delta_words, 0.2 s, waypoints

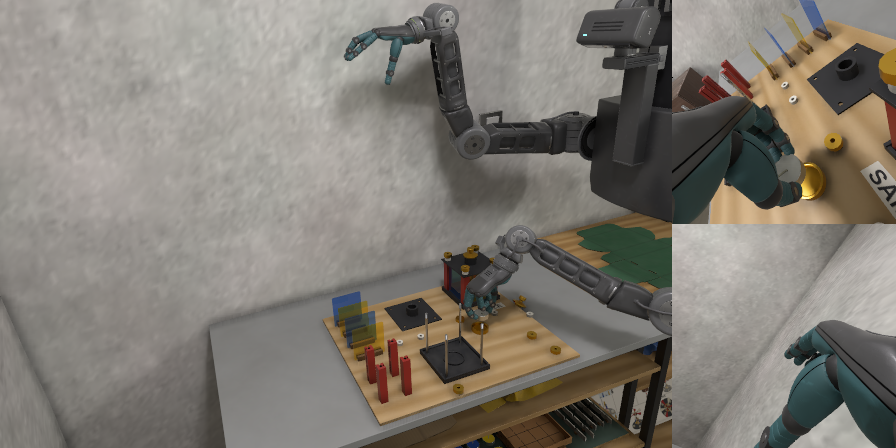R 73 121 1251, -58 81 -13, -78 -59 -19, 96, tips 15 -12 123, 21 106 124, 4 106 125, -13 107 122. L 315 758 1081, 0 100 0, 95 0 30, 30, tips 15 -23 124, 24 -67 126, 7 -69 125, -10 -43 56. Base. Camera 830, -4 39 92, 99 10 0

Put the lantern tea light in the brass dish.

R right 0 L left 2 down 11 away 4 ccw 1 close 14t500489498i499504499m500506498r500501500
